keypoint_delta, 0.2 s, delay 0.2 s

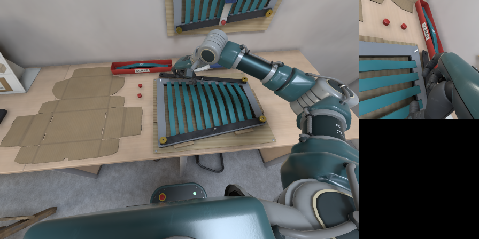R 20 440 449, 7 99 8, -81 1 59, 31, tips 16 15 109, 16 78 108, 6 43 74, -10 40 66, -21 39 59. Base. Head -6 60. Camera 532, 0 87 49, 100 0 0

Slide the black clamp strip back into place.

R491504554483498469521502485t500506497i501495498m500500498r500500499l500500499 B500500500
